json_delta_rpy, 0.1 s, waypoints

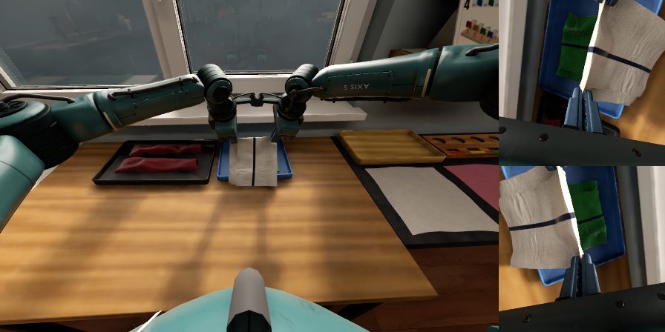R 611 -80 127, 40 17 -90, 91 4 41, 3. L 603 48 129, 41 -12 -90, -91 -5 -41, 3. Base. Head 0 41. Camera 113 0 446, 75 0 -66, 0 -100 0

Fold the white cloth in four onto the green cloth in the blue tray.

{"right": {"position": {"x": 7.7, "y": -0.1, "z": -6.8}, "rotation": {"roll": -0.4, "pitch": 2.7, "yaw": 0.0}, "grip": 0.01}, "left": {"position": {"x": 7.6, "y": 0.2, "z": -6.8}, "rotation": {"roll": 0.0, "pitch": 3.2, "yaw": 0.0}, "grip": 0.01}, "base": {"forward": -0.4, "left": -0.1, "turn_left": 0.0}}
